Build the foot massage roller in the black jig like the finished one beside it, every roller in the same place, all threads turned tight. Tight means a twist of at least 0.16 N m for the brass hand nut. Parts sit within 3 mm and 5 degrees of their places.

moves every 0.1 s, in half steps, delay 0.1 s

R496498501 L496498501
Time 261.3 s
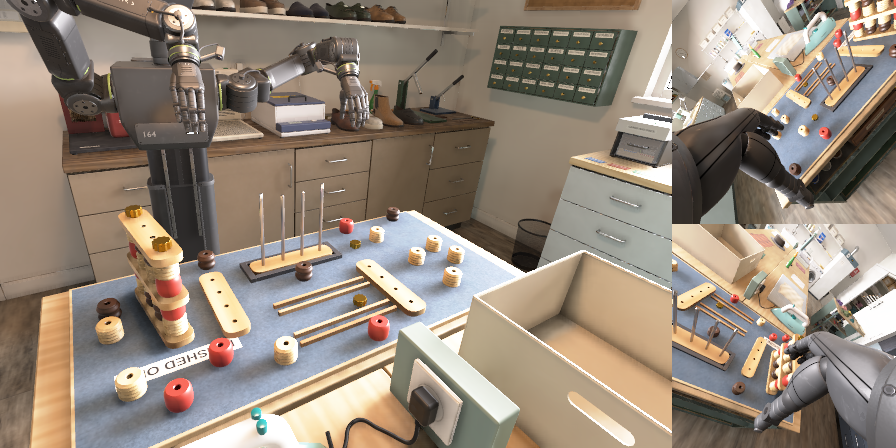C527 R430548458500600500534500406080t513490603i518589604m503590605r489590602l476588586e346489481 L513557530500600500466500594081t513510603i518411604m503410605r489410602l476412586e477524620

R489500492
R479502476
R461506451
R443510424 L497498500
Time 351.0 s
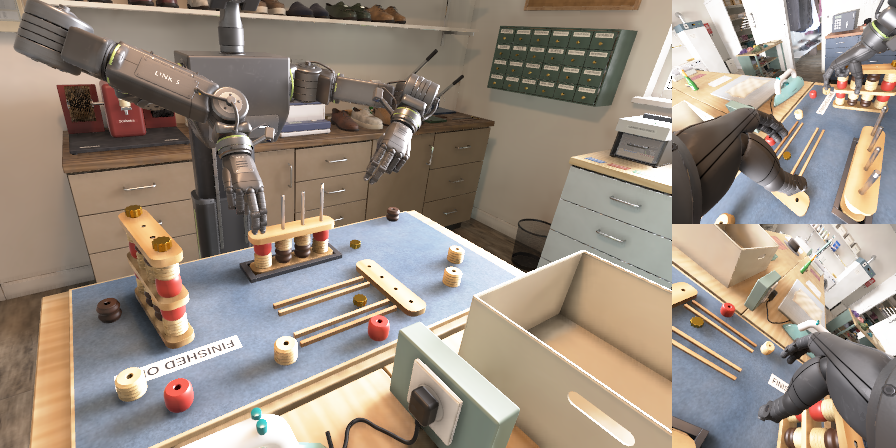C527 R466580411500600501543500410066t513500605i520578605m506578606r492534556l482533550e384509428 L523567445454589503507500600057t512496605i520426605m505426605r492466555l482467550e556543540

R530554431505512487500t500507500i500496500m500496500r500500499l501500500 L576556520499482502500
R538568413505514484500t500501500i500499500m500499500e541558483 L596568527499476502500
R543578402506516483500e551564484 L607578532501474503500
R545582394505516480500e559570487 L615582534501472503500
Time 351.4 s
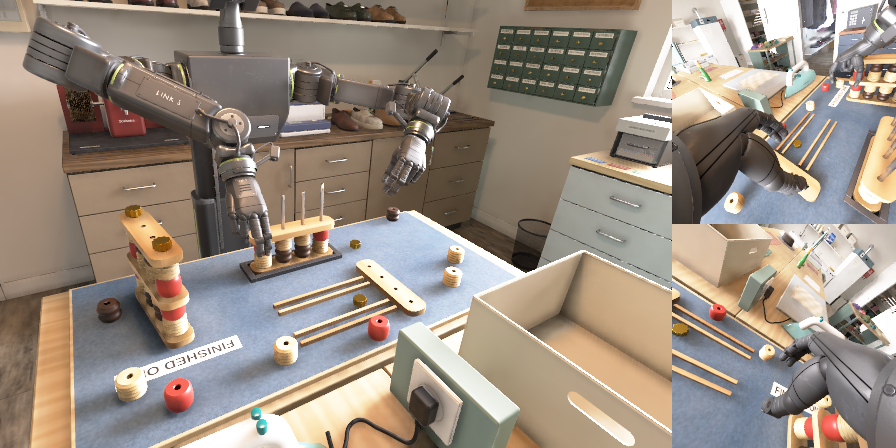C527 R472590398508600504537501407055t513506605i520573605m506574605r492534555l482533550e390519425 L537577449453588498496500600057t512496605i520426605m505426605r492466555l482467550e556547549

R545584394505518480500 L619584534499472502500
R541578401502516480500 L619584534500472500500
R535568414501516482500 L617584535500472500500
R527552432499512486500 L617582535500470500500
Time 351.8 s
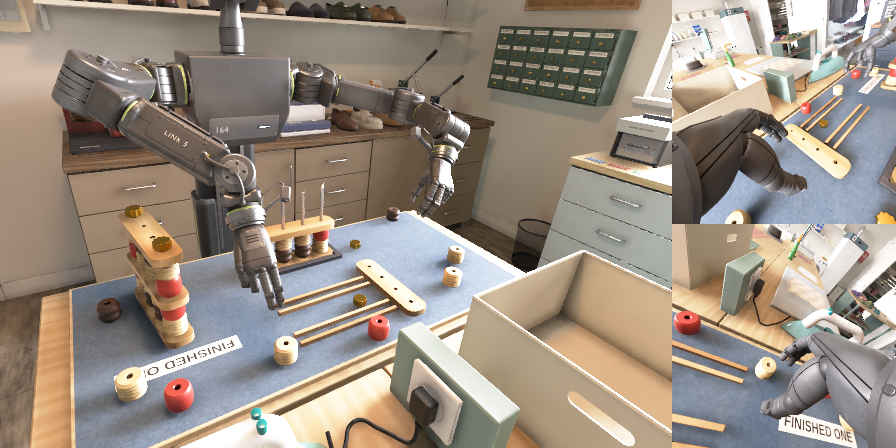C527 R480604381518598506528501404057t513504605i520574605m506574605r492534555l482533550e400531424 L557591454453588490480500598057t512496605i520426605m505426605r492466555l482467550e556551554

R518538450500510488500 L615582534500472500500
R510522471 L604576532500474500500
L593566528500476500500
L571552522500480500500e496516479
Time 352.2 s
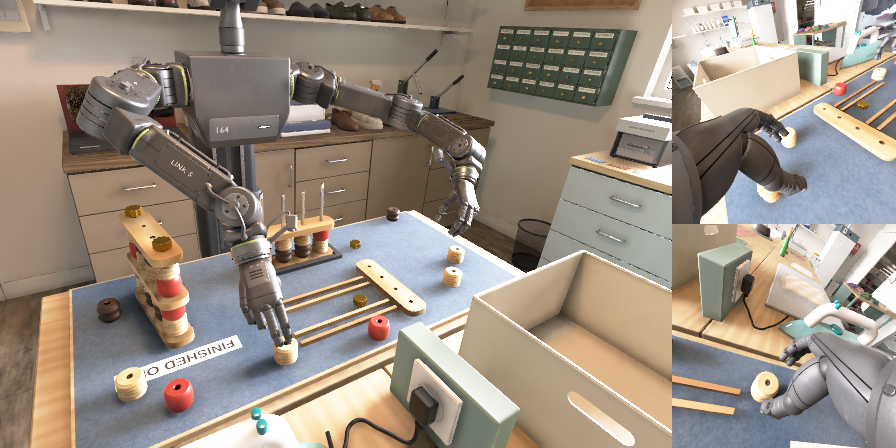C527 R484610373524597506523500403057t513504605i520574605m506574605r492534555l482533550e405538424 L576605459454587483465500594057t512496605i520426605m505426605r492466555l482467550e555556554

L550536514498486499500e496512479
L527520509
hold
L501502503500498500500
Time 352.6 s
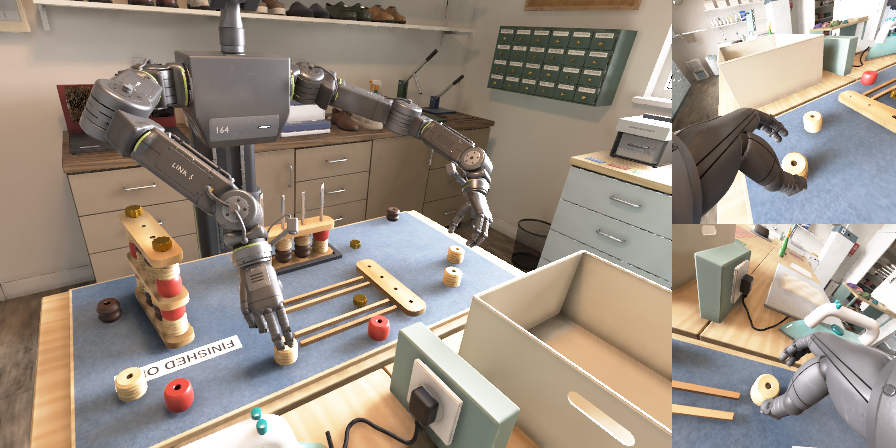C527 R484611373525597505523500403057t513504605i520574605m506574605r492534555l482533550e405538424 L585611461455587479458500591057t512496605i520426605m505426605r492466555l482467550e554557552

L497498501
hold
hold
hold
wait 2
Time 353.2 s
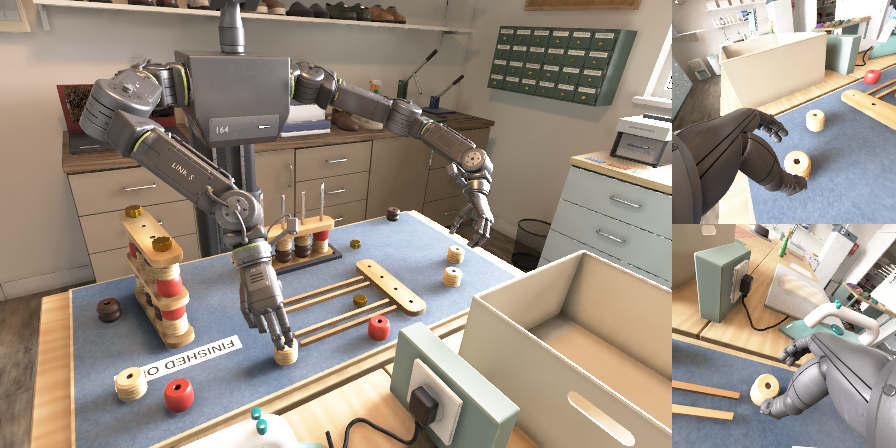C527 R484611373525597505523500403057t513504605i520574605m506574605r492534555l482533550e405538424 L585611461455587479457500590057t512496605i520426605m505426605r492466555l482467550e554557552

L494496499
hold
hold
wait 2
R499516502t500504500i500495500m500495500 L494514499t500495500i500506500m500505500
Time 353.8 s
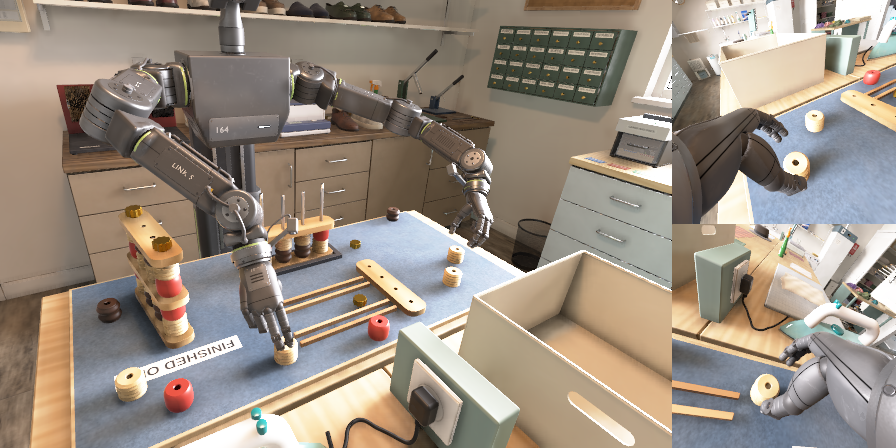C527 R484611373525597505523500403057t513504605i520574605m506574605r492534555l482533550e405538424 L585611461455587479457500590057t512496605i520426605m505426605r492466555l482467550e554557552

R501532503 L490530497
R502544504t500504500i500495500m500495500 L487542495i500506500m500505500
R502544504t500504500i500495500m500495500 L490544494t500496500i500505500m500505500
R501534503t500504500i500495500m500495500e519520507 L490536497t500496500i500505500m500505500
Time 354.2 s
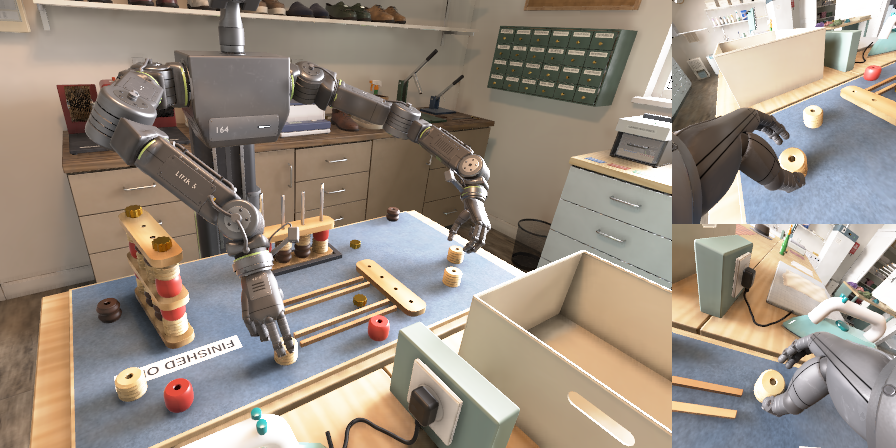C527 R485617373524597506523500403046t513509605i520567605m506568605r492534555l482533550e407542425 L584617460455587479457500590046t512491605i520433605m505432605r492466555l482467550e553560550

R499524502t500504500i500495500m500495500 L492524498t500496500i500505500m500505500
Rt500504500i500495500m500495500 Lt500496500i500505500m500505500
Rt500504500i500495500m500495500 L495504501t500496500i500504500m500505500
Rt500504500i500495500m500495500 Lt500496500i500504500m500505500
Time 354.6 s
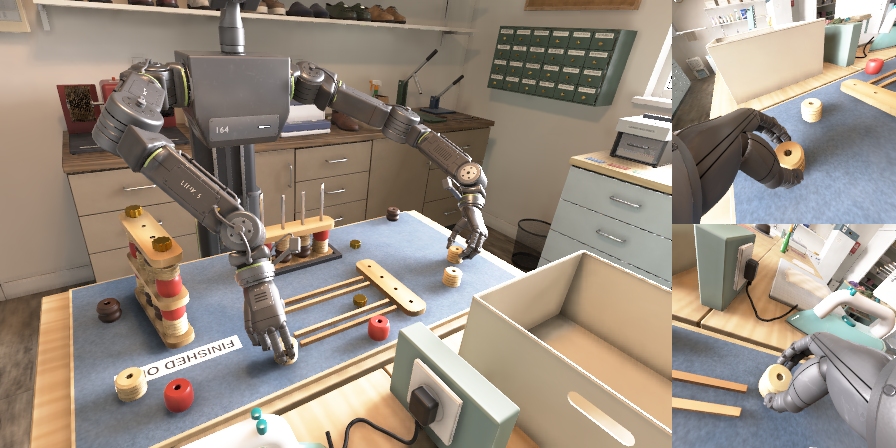C527 R485620373525597506523500403036t513513605i520562605m506562605r492534555l482533550e409543426 L583620460455587479457500590036t512486605i520438605m505438605r492466555l482467550e553562549

Rt500499500i500499500m500498500 Lt500501500i500504500m500501500
Rt501512498i499495499m500496499 L497498501t501489498m500505498r500500499
R498496503t502524494i499490497m499491496r500500498l500500498 L497496501500502500500t502476494i499508498m500510496r500500497l500500498
R498484503t503533490i498485496m499486495 L497480501t503467489i498513496m499514494
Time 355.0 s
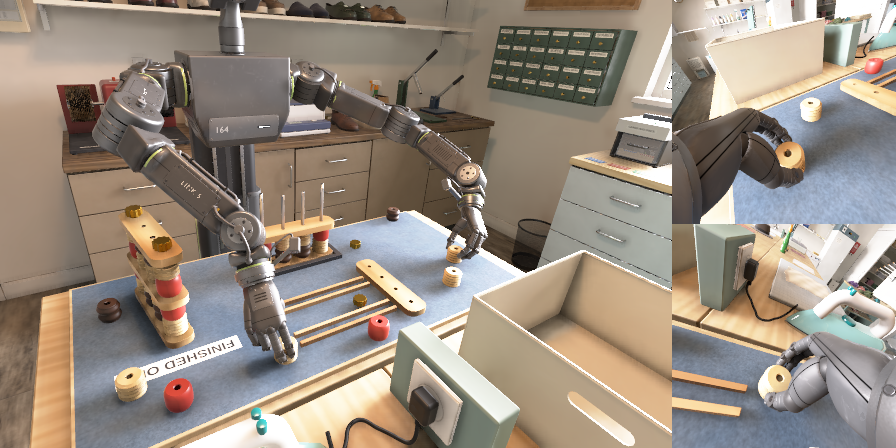C527 R485620373524597505523500403032t513515604i520560605m505560605r492534555l482533549e409543426 L583620460455587479457500590032t513485604i520441605m506440605r492466554l482467549e553562549

R496468502t502530490r500500497l500500498 L496458500t502469490l500500498
R496444502t503531490i498483495m500485495l500500498 L485428498501504498500t502469490i498515496m499517494r500500498l501500498
R496428502i498482495r500500498 L467406492501510498500r500500498
R496416502r500500498l501501498 L433402479501524498500m500516494r500500498l500500498
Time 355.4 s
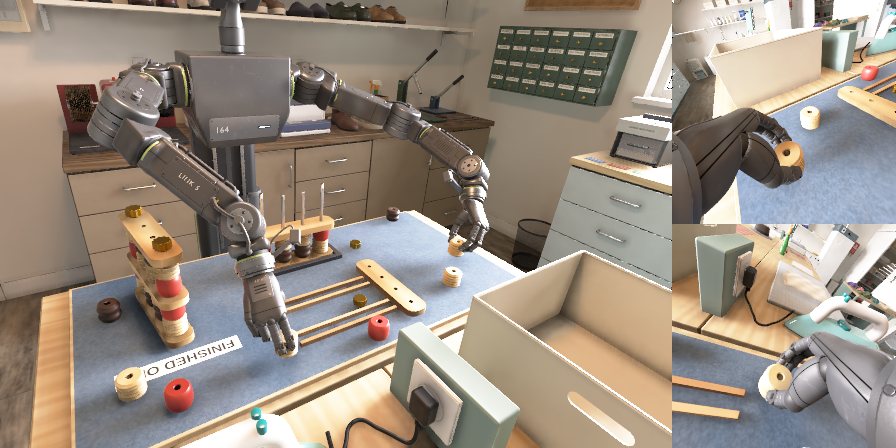C527 R485614373525597505523500403030t513516604i520560605m505559605r492534552l482533547e407541425 L582613459455587480459500591031t513484604i519441605m504440605r492466552l482467547e554560551

R496418502e488454497 L402408465501536498500e503480495
R496430502t503531489i498483495r500500498l500500498e491460499 L382416455499544497500r500500498l500500498e505472475
R497448501e495470501 L373420452499546497500
R497468501 L370422452501548498500
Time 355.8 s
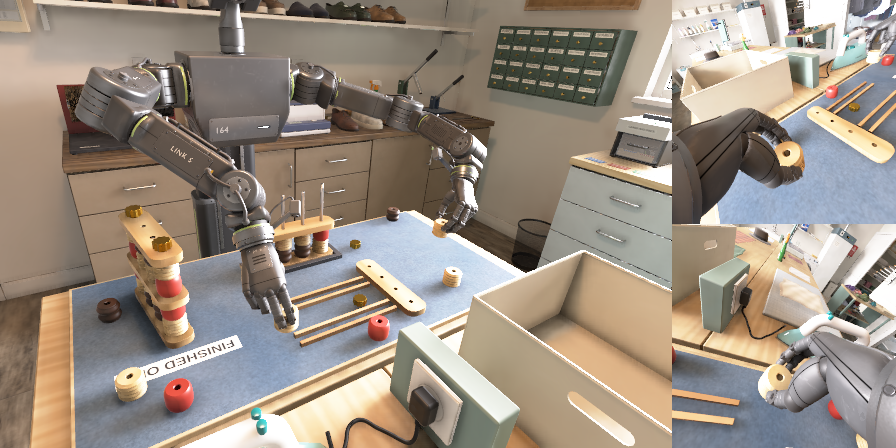C527 R485601373525597505523500403030t513516604i520559605m505559605r492534549l482533544e404532424 L564597453453588490481500598030t513484604i519441605m504440605r492466549l482467544e556553550

Rr499501498l500501499 L367422453501548498500r500499498l500499499
R496494502 L366422455501550498500
L365424456499550497500
L360428465499550497500
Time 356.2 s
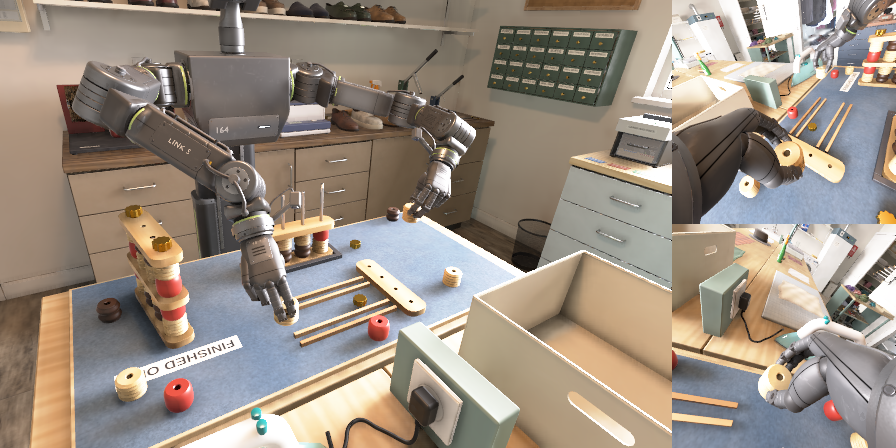C527 R485599373524597505523500403030t513516604i521559605m505559605r491534548l482534543e404531424 L542584445454589504509500600030t513484604i519441605m504440605r492466548l482466543e555550540

L356436476499550497500e486482426
L352446490499552497500e484486437
L348456504499552497500e482490440
L348470521498552496500e483494448
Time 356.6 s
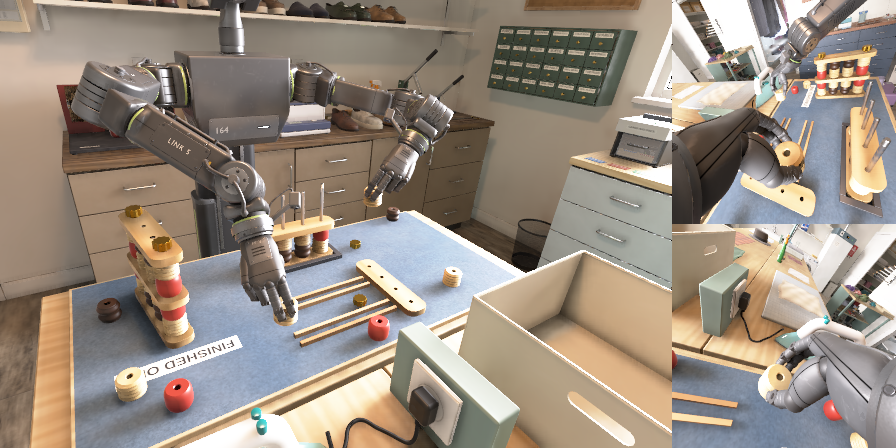C527 R485599373525597505523500403030t513516604i521559605m505559605r491534548l482534543e404531424 L518575443459590517538500593030t513484604i519441605m504440605r492465548l482466543e553547530

L349480533497550498500t501469489r500499499l500499499e483500455
L361490540498546499500e485502463
L378496544498540499500
L405500538500532500500
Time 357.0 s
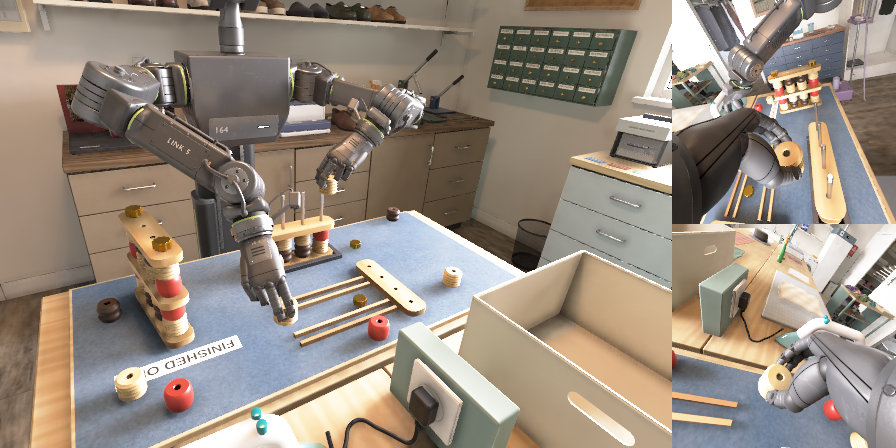C527 R485599373525597505523500403030t513516604i521559605m505559605r491534548l482534543e404531424 L497572448466591525559500581030t512484604i519441605m504440605r492465547l482465542e551547524

L430502531500524500500
L460502520
hold
hold
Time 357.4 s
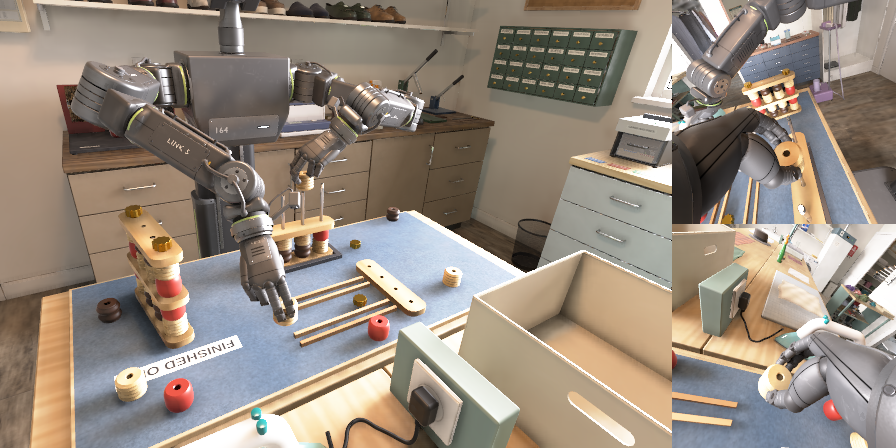C527 R485599373525597505523500403030t513516604i521559605m505559605r491534548l482534543e404531424 L486572452470591529569500572030t512484604i519441605m504440605r492465547l482465542e549548521

hold
hold
L497498501
hold
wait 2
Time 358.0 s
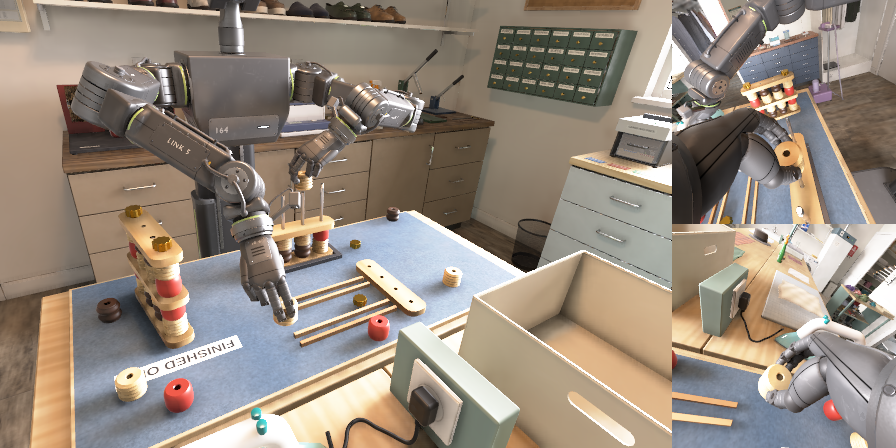C527 R485599373525597505523500403030t513516604i521559605m505559605r491534548l482534543e404531424 L486572452470591529569500572030t512484604i519441605m504440605r492465547l482465542e549548520

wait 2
L500500504
hold
R500498504
L501500503
hold
R499498502
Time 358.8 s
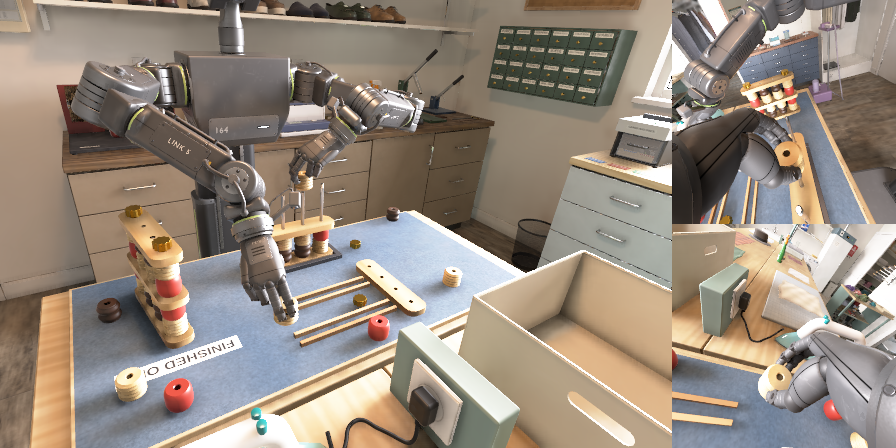C527 R485599373525597505523500403030t513516604i521559605m505559605r491534548l482534543e404531424 L486573453470591529569500572030t512484604i519441605m504440605r492465547l482465542e549548521

hold
Rt504531489r500501499l500501499
L498502503502500504500
L498504503507500509500
L498508503
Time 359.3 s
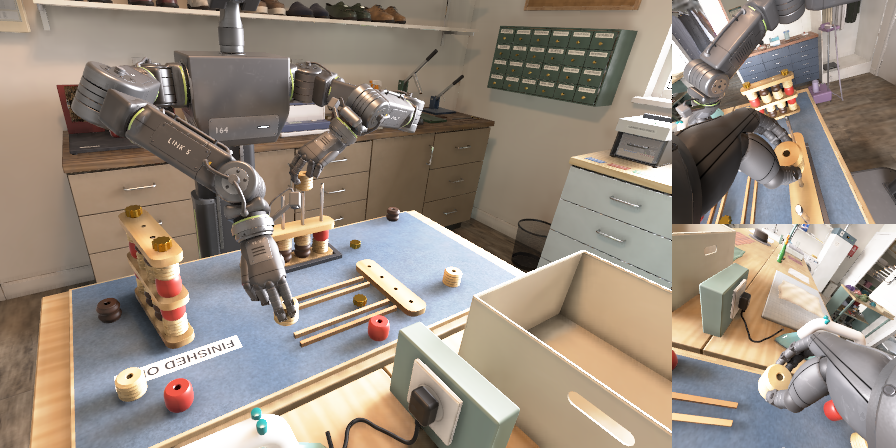C527 R485599373525597505523500403030t513516604i521559605m505559605r491535547l482535542e404531424 L486573453468590531569500572030t512484604i519441605m504440605r492465547l482465542e549549521

L498510503
L498514503
L498518503
hold
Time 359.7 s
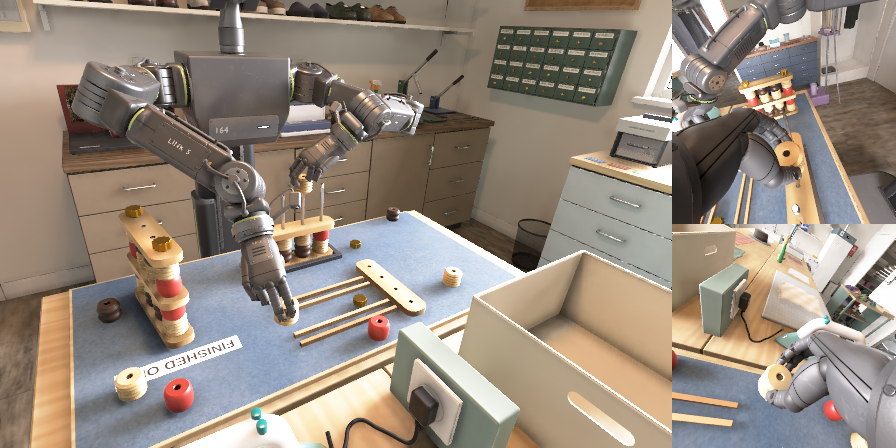C527 R485599373525597505523500403030t513516604i521560605m505559605r491535547l482535542e404531424 L486575453466589532569500572030t512484604i519441605m504440605r492465547l482465542e549550521

hold
L499502502
hold
hold
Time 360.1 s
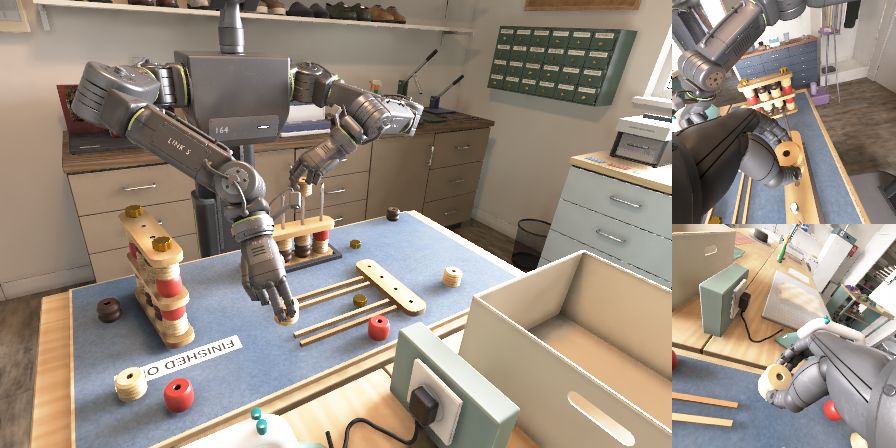C527 R485599373525597505523500403030t513516604i521560605m505559605r491535547l482535542e404531424 L486577453466589532569500572030t512484604i519441605m504440605r492465547l482465542e549551521

hold
L499520502
L499544502
L499574502
Ri497482494r500501500 L499590502
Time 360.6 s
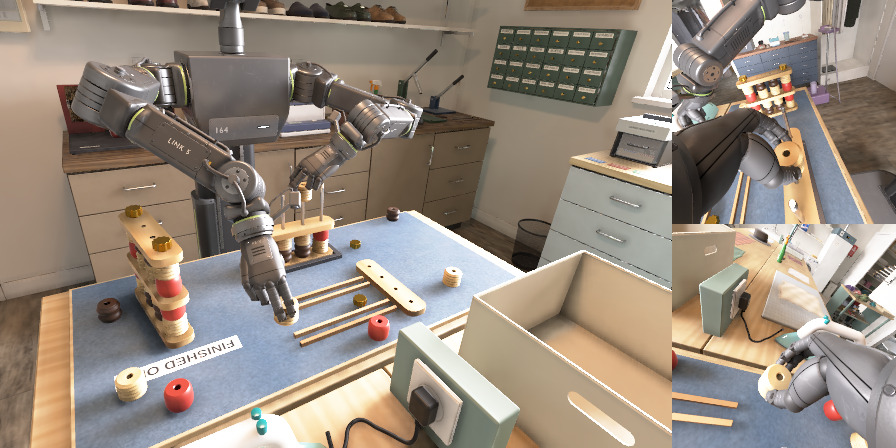C527 R485599373525597505523500403030t513516604i521560605m505559605r491535547l482535542e404531424 L486581453466589532569500572030t512484604i519441605m504440605r492465547l482465542e549552521

L499586502i499515495m500516495r499499500e491536504
L499566502e493526503
L498540503e496514500
hold
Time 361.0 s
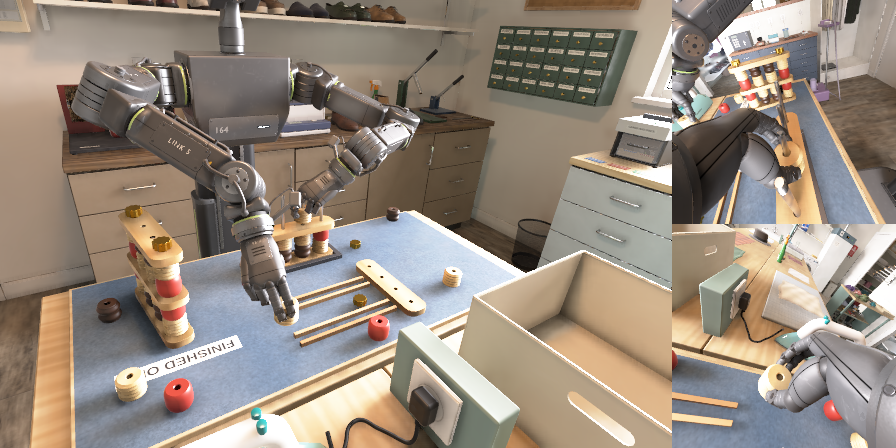C527 R485599373525597505523500403030t513516604i520560605m505559605r492536547l482535542e404531424 L486594453466588532569500572030t511484604i520442605m505440606r491464547l482465542e547558523

hold
hold
hold
R496490519500494500500 L500498500t502484496i499508498m500509497
R493478538500488500500 Lt501500500i500501500m500501500
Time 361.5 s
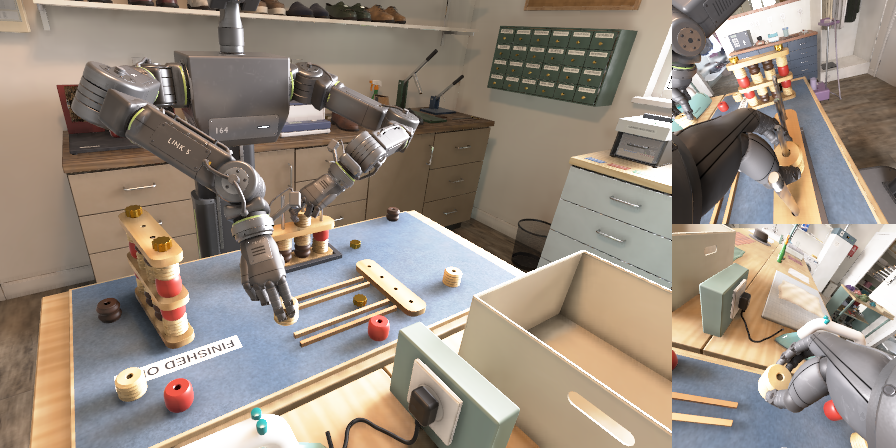C527 R485599373525597505523500403030t513516604i520560605m505559605r492536547l482535542e403531424 L486596453466589532569500572030t511484604i521442605m505440606r491464547l482465542e547559523

R490460564500478500500 L500498500t500501500i500499500m500499500
R486446585500472500500 L503498499t499501500i500498500m500498500
R485436607500464500500e442448503 L512496491t499501500i500498500m500498500
R485428622500458500500 L526492476t499501500i500498500m500497500
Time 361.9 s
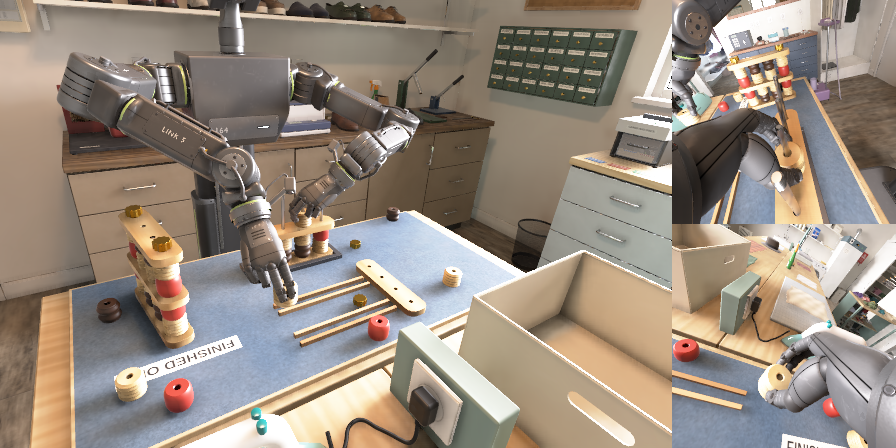C527 R484594381524597508532499405030t513516604i520560605m505559605r492536547l482535542e397526424 L486596453466589532569500572035t512486604i521440605m505438606r491464547l482465542e547559523

R483426630502454501500 L547492453500494500500t500506500i499492500m500493500r500501503l500501503
R482428634501454503500 L562494435500484500500t501510500i499486500m500489500
R482434639501454503500e452458513 L567504424500466500500t501508500i499489500m500491499r500502506l501502505
R482442643499452502500e458462515 L563516419500450500500t501504500i500495500r500500503l500500503
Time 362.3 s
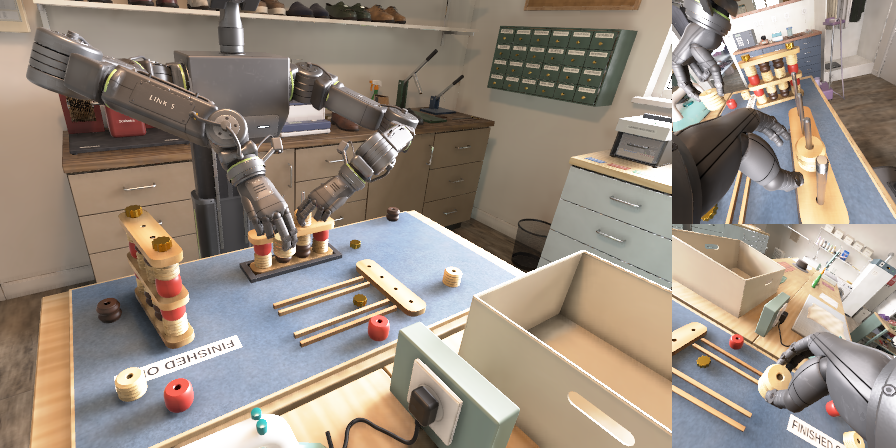C527 R481582402521597512554499416030t513516604i520559605m505559605r492536547l482535542e387518425 L493595446465588531567500574049t511492604i520431606m505431606r491465549l481466545e546559519

R481454647500452500500e466466514 L558524418500440500500r500500503l500500502
R480464649500452500500 L556526419499436502500l500500501
R481474640502456501500 L556526419499434502500r500500502l501500501
R483484625502460501500 L556528419500434500500t500499500l501500501e488498481
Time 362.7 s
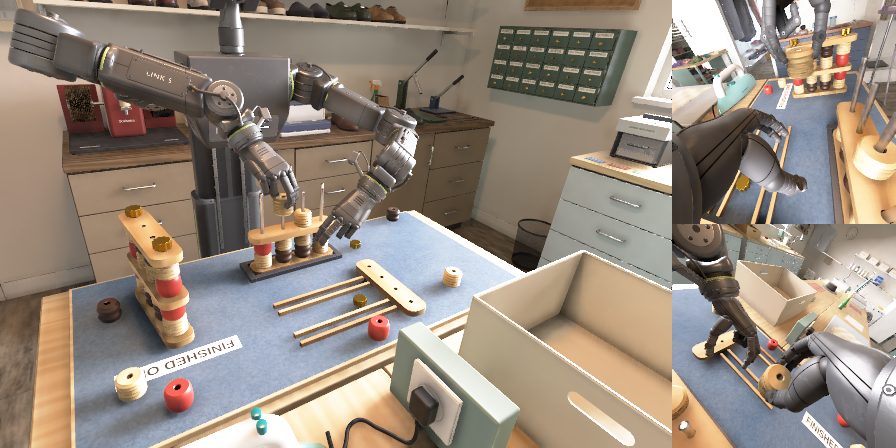C527 R478574426517597516575498434030t513516604i520559605m505559605r492536547l482535542e380512428 L503598431456588520542500591058t512496604i520426605m505426605r491465553l481466548e544559517

R485494598502468501500 L556528419500432500500e487494476
R490498571502476501500 L555526416498432499500l500500501e483494471
R493500543 L554526418497432501500r500501501e478496466
Rt502531490 L553526420497434501500
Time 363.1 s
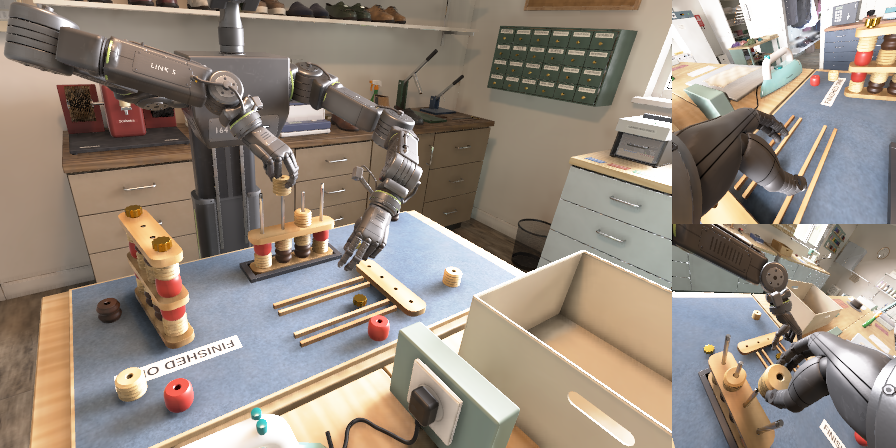C527 R476572444513597519587499450030t513516604i520559605m505559605r492536547l482535542e379510428 L513603415451587501500499600057t512495604i520426605m505426605r491465554l482467549e541559512

R498500511 L553526420497434501500
L551526419498434499500l501501500
L547524426498438499500
L540520433498444499500
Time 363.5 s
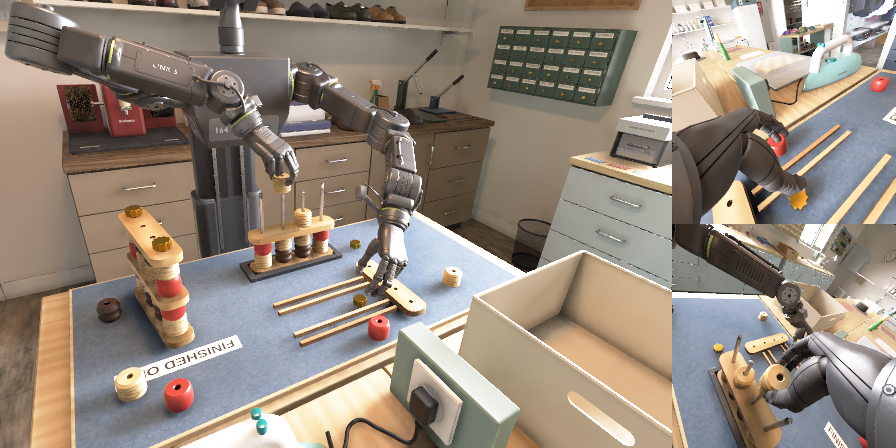C527 R476572446512597520588499452030t512516604i520559605m505559605r492536547l482535542e379510428 L522608402453587485468499595057t512495604i520426606m505426605r491466555l482467550e537558506

L531516449498456499500
L522510464498468499500
L512506479498480499500
hold
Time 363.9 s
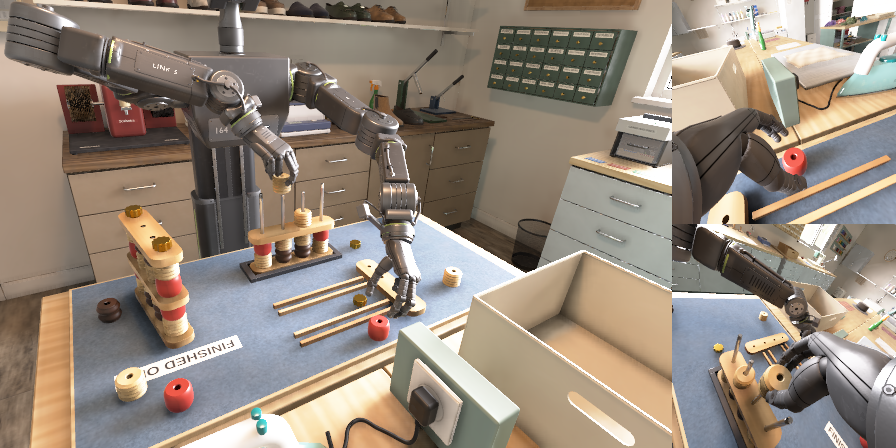C527 R475572446512597520588499452030t512516604i520559605m505559605r492536547l482535542e379510428 L528611392459587473443499582057t512495604i520426606m505426605r491466555l482467550e529558498

hold
hold
hold
R499498502
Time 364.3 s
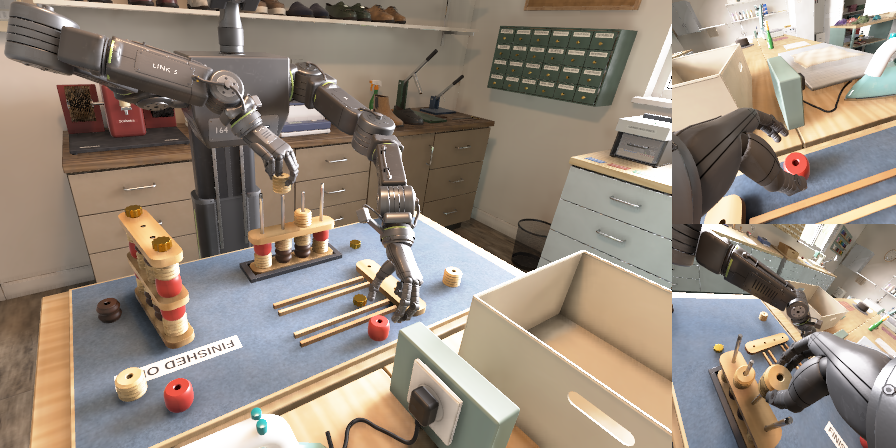C527 R475572446512597520588499452030t512516604i520559605m505559605r492536547l482535542e379510428 L529611390460587471440500580057t512495604i520426606m505426605r491466555l482467550e527558496

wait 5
L499496506
hold
hold
hold
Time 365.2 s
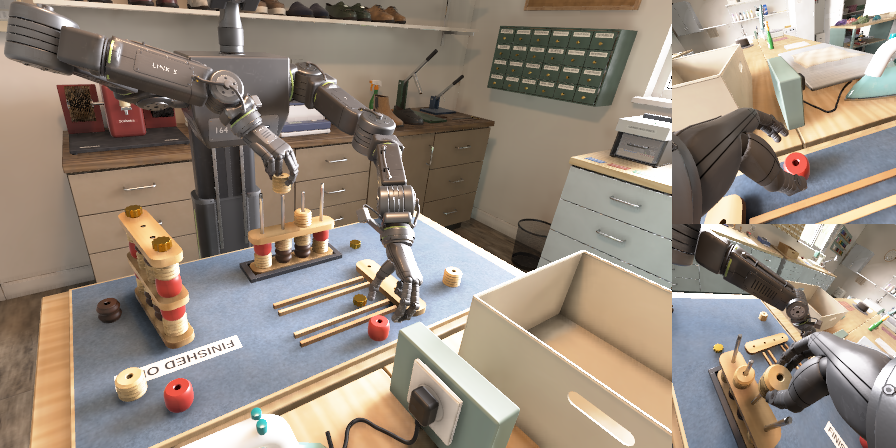C527 R475572446512597520588499452030t512516604i520559605m505559605r492536547l482535542e379510428 L529611391460587470440500580057t512495604i520426606m505426605r491466555l482467550e527558497

R501502505499500502500 L496514502t500497500i500502500m500503500
R503506507 L493530500t500495500i500504500m500505500
R503510507 L491542499t500495500i500504500m500505500
R502512504 L491544499t500495500i500505500m500505500
